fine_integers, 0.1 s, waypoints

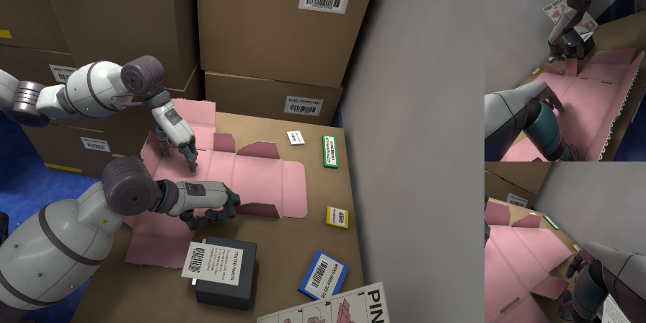R 845 -163 787, 19 -4 -98, 97 12 19, 15, tips 21 33 132, 26 83 135, 9 54 93. L 767 69 762, -1 -1 -100, -71 71 0, 53, tips 21 -8 153, 21 -107 154, 8 -54 93. Base. Camera 808 -544 1415, 16 66 -74, 98 -18 5
84472,-16289,78679,19729,22173,1536,1535,2107,3309,13241,2560,8337,13515,853,5431,9307,76708,6861,76239,11980,-28962,57,5261,2115,-769,15339,2088,-10713,15430,846,-5427,9321,0,0,0

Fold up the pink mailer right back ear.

84956,-13213,79733,20138,22728,1751,1557,2693,3279,13382,2572,8338,13583,853,5432,9320,76704,6859,75049,11807,-28924,-155,5325,2081,-661,15350,2169,-10810,15473,847,-5493,9271,-22,-23,8
